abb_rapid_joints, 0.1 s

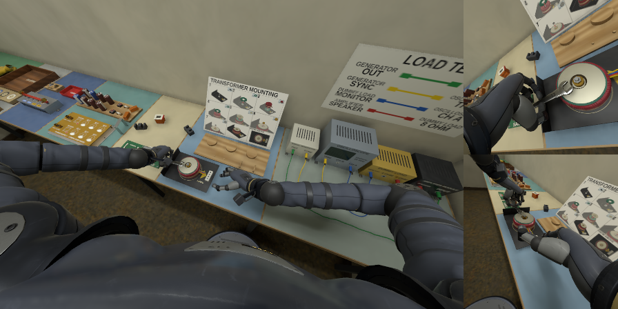R joints 51 33 -101 119 7 -44 87, 337 64 127, -14 40 -90, 84 54 11, 30, tips 86 61 87, 21 106 124, 4 107 125, -13 107 121, -29 103 103. L joints 71 73 -121 108 10 -33 91, 439 376 71, -1 0 -100, -100 -2 1, 3, tips 18 -33 107, 20 -57 109, 7 -45 63, -10 -42 56, -22 -42 51. Torso joints 853. Base. Head 10 58. Camera 119 12 730, 53 9 -84, 17 -99 0
T_ROB_R: MoveAbsJ [50.7,32.7,-100.6,119.4,7.1,-44.4,86.8], vmax, fine, tool0;
T_ROB_R: g_MoveTo 30.3;
T_ROB_R: Set_thumb [85.6,61.1,87.4];
T_ROB_R: Set_index [20.8,106.3,124.0];
T_ROB_R: Set_middle [3.7,106.5,124.9];
T_ROB_R: Set_ring [-12.8,106.6,121.4];
T_ROB_R: Set_little [-29.0,103.0,102.8];
T_ROB_L: MoveAbsJ [70.9,73.0,-120.7,107.6,9.5,-32.8,91.3], vmax, fine, tool0;
T_ROB_L: g_MoveTo 2.9;
T_ROB_L: Set_thumb [17.8,-33.2,106.9];
T_ROB_L: Set_index [19.6,-56.9,108.5];
T_ROB_L: Set_middle [6.7,-45.4,62.7];
T_ROB_L: Set_ring [-10.4,-42.2,55.9];
T_ROB_L: Set_little [-22.0,-41.9,51.1];
Set_torso [852.8];
Set_base [0.0,0.0,0.0];
Set_head [9.7,57.5];

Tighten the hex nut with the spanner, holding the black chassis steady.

T_ROB_R: MoveAbsJ [51.8,28.4,-103.1,115.7,4.2,-41.7,82.5], vmax, fine, tool0;
T_ROB_R: g_MoveTo 30.2;
T_ROB_R: Set_thumb [85.5,61.2,87.5];
T_ROB_R: Set_index [21.1,105.6,124.2];
T_ROB_R: Set_middle [3.7,106.5,124.8];
T_ROB_R: Set_ring [-12.9,106.7,121.3];
T_ROB_R: Set_little [-28.2,104.3,102.2];
T_ROB_L: MoveAbsJ [71.1,73.0,-120.8,107.7,9.8,-32.9,91.1], vmax, fine, tool0;
T_ROB_L: g_MoveTo 0.5;
T_ROB_L: Set_thumb [18.4,-40.8,102.8];
T_ROB_L: Set_index [20.4,-49.1,104.1];
T_ROB_L: Set_middle [6.7,-44.6,63.2];
T_ROB_L: Set_ring [-10.6,-42.4,55.6];
T_ROB_L: Set_little [-21.3,-41.1,50.8];
Set_head [9.6,57.4];
